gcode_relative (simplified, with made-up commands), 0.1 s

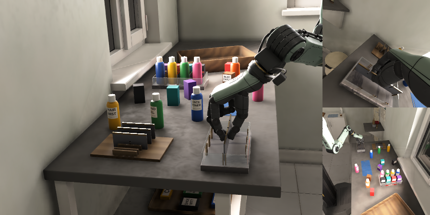R 414 363 70, 5 -1 -100, 100 -7 5, 0, tips 20 47 148, 31 65 150, 8 65 149, -13 52 67. Base. Camera 393 1310 482, 18 -92 -34, -98 -17 -6

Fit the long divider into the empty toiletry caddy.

G91 G1 X-0.1 Y0.4 Z-1.9
